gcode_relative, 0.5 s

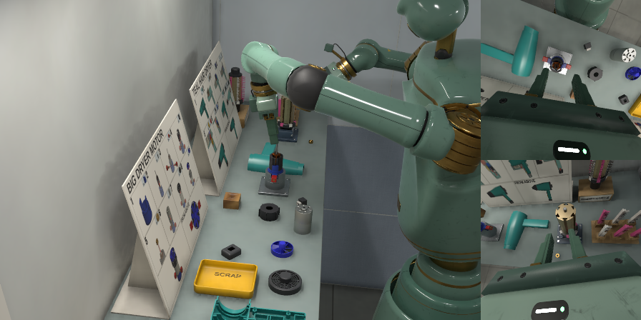R 411 -412 143, 75 17 -64, 22 -98 1, 30. L 489 -61 165, -21 -5 -98, -9 100 -3, 46. Base. Camera 384 1412 851, 11 -88 -46, -99 -14 3

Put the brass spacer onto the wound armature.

T1 G91 G1 X-26.8 Y25.6 Z-80.1 A0.3 B-0.1 C1.1 S29.9
T2 G91 G1 X-22.0 Y42.5 Z-5.9 A-5.3 B7.2 C17.2 S49.9
